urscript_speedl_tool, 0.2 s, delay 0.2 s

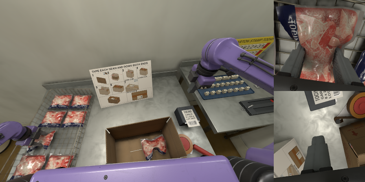R 263 405 298, 0 100 0, 7 0 -100, 0. L -586 699 135, 0 100 0, 0 0 100, 50. Base. Head -4 54. Camera 732, 0 81 59, 100 0 0

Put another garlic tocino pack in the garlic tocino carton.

speedl(in_tool([0.000, 0.000, 0.000, 0.00, 0.00, 0.00]), a=5) # right
rq_move(255) # right
speedl(in_tool([0.001, 0.000, -0.176, 0.00, 0.00, 0.00]), a=5) # left
rq_move(135) # left
set_base([0.000, 0.000, 0.00])
set_head([0.00, 0.00])
